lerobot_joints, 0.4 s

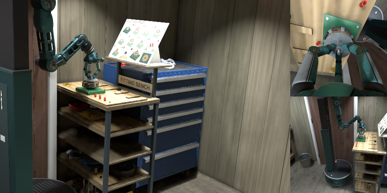R joints -1 0 127 -16 -89 -160, 410 -23 952, 0 0 -100, -91 41 0, 17, tips 0 -16 152, 14 8 153, -15 9 152. Torso joints 762. Base. Camera -1072 -1739 1395, 74 63 -24, 66 -75 6
{"j1.pos": -1.0, "j2.pos": -0.1, "j3.pos": 126.6, "j4.pos": -15.7, "j5.pos": -89.4, "j6.pos": -160.1, "grip.pos": 11, "thumb_x.pos": 0.0, "thumb_y.pos": -16.1, "thumb_z.pos": 151.8, "index_x.pos": 14.4, "index_y.pos": 8.3, "index_z.pos": 152.5, "middle_x.pos": -15.2, "middle_y.pos": 8.8, "middle_z.pos": 151.7, "t1.pos": 762.4, "forward.pos": 0.0, "left.pos": 0.0, "turn_left.pos": 0.0}

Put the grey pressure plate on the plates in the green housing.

{"j1.pos": -1.3, "j2.pos": -0.1, "j3.pos": 126.4, "j4.pos": -15.9, "j5.pos": -89.4, "j6.pos": -159.9, "grip.pos": 94, "thumb_x.pos": 0.0, "thumb_y.pos": -79.1, "thumb_z.pos": 154.0, "index_x.pos": 65.3, "index_y.pos": 37.8, "index_z.pos": 155.2, "middle_x.pos": -72.3, "middle_y.pos": 41.6, "middle_z.pos": 152.5, "t1.pos": 762.2, "forward.pos": 0.0, "left.pos": 0.0, "turn_left.pos": 0.0}
